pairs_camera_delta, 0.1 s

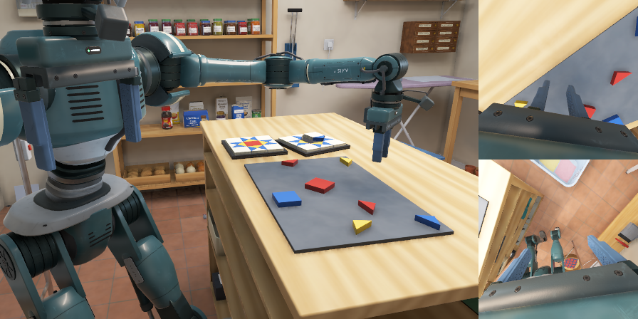R -172 -18 435, 2 94 33, -54 29 -79, 110. L 345 -12 899, 2 94 34, -63 27 -73, 34. Base. Camera 376, -2 -94 -33

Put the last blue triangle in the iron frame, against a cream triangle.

R: position x=+0 y=+0 z=+0 rotation rx=+0.1 ry=+0.0 rz=+0.0 | L: position x=+8 y=+23 z=-55 rotation rx=-0.4 ry=+9.0 rz=+3.1 | base forward=+0 left=+0 turn_left=+0.0
